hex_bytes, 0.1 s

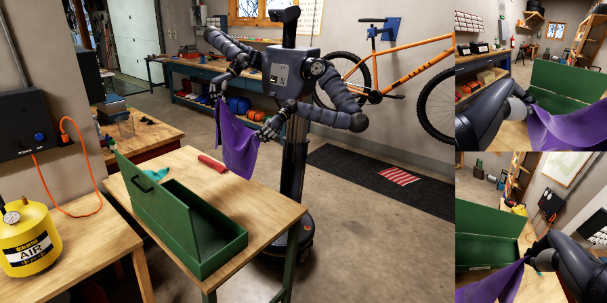R -59 385 1268, -16 96 -23, -95 -21 -23, 0, tips 15 43 125, 23 52 126, 4 50 125, -13 47 122, -28 49 109. L 126 525 1151, -73 68 -5, 11 20 97, 0, tips 15 -44 124, 23 -51 126, 6 -50 126, -13 -47 122, -28 -49 110. Base. Camera 926, -1 46 89, 100 2 0

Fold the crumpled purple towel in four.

800800800800800800FFF800800800800800800800800800800800800800800800800800800800800800FFF800800800800800800800800800800800800800800800800800800
